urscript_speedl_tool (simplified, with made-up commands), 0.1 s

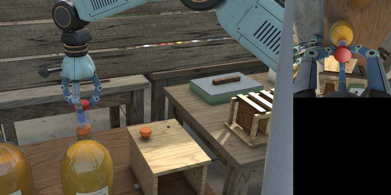R -180 403 767, 0 100 0, -1 0 100, 40, tips 0 -27 145, 25 14 145, -24 15 146. Base. Camera 1406, 0 44 90, 100 -1 0

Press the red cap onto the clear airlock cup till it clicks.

speedl(in_tool([0.001, 0.003, -0.004, 0.00, 0.00, 0.00]), a=5)
rq_move(175)
set_thumb([0.000, -0.020, 0.001])
set_index([0.026, 0.012, 0.003])
set_middle([-0.026, 0.012, 0.003])
set_base([0.000, 0.000, 0.00])
